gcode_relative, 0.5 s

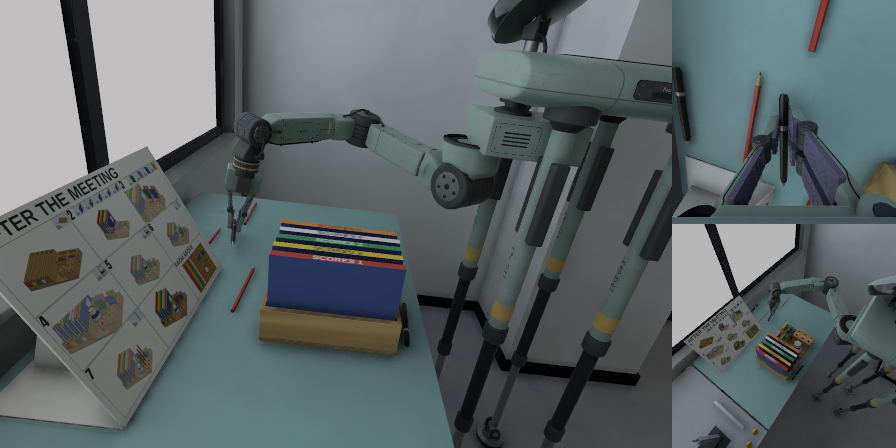R 776 8 826, 17 4 -99, -95 -26 -17, 9. Base. Camera 491 919 1269, 2 -91 -41, -99 -7 10

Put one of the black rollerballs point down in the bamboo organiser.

G91 G1 X-12.7 Y10.0 Z41.2 A-2.4 B-22.0 C22.3 S6.8
